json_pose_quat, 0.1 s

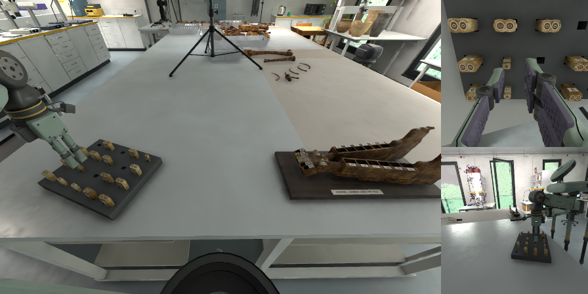R 574 437 99, -1 -1 -100, -36 -93 1, 26. Base. Head -1 43. Camera 239 -1 451, 73 -1 -68, -1 -100 0
{"arm": {"position": [0.574, 0.437, 0.099], "rotation": [0.006, 0.983, -0.184, -0.002], "gripper": 0.026}, "base": [0.000, 0.000, 0.000], "head": [-0.009, 0.750]}

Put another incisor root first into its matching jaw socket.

{"arm": {"position": [0.576, 0.449, 0.089], "rotation": [0.001, 0.983, -0.184, -0.001]}}
